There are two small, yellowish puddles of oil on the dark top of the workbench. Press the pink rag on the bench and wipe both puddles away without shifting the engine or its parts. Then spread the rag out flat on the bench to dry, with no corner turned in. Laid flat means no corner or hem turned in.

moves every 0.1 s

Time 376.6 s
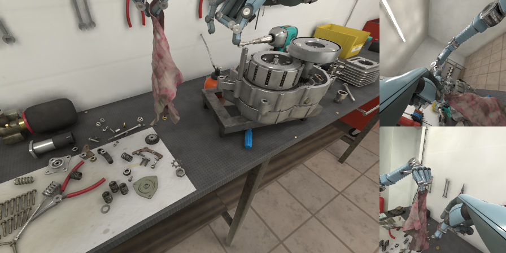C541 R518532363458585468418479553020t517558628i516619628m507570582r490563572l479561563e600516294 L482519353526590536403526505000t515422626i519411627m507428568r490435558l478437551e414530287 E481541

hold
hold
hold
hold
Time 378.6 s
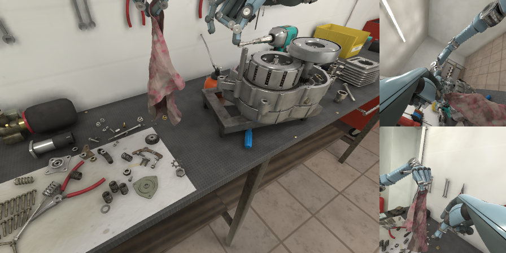C541 R518532363458585468418479553020t517558628i516619628m507570582r490563572l479561563e600516294 L482519353526590536403526505000t515422626i519411627m507428568r490435558l478437551e414530287 E481541

hold
hold
hold
hold
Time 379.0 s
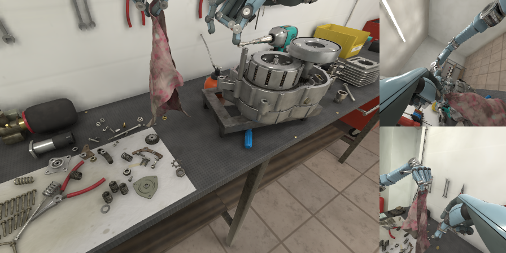C541 R518532363458585468418479553020t517558628i516619628m507570582r490563572l479561563e600516294 L482519353526590536403526505000t515422626i519411627m507428568r490435558l478437551e414530287 E481541

hold
hold
hold
hold
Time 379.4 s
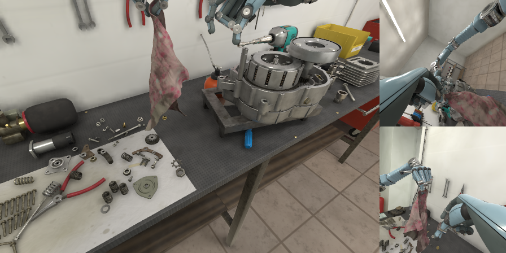C541 R518532363458585468418479553020t517558628i516619628m507570582r490563572l479561563e600516294 L482519353526590536403526505000t515422626i519411627m507428568r490435558l478437551e414530287 E481541

hold
hold
hold
hold
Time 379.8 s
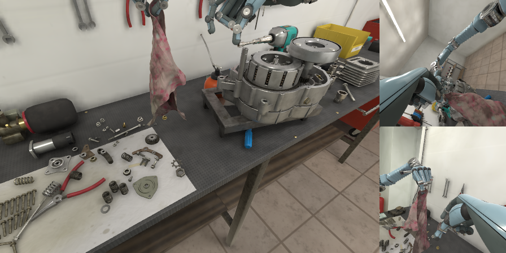C541 R518532363458585468418479553020t517558628i516619628m507570582r490563572l479561563e600516294 L482519353526590536403526505000t515422626i519411627m507428568r490435558l478437551e414530287 E481541

hold
hold
hold
hold
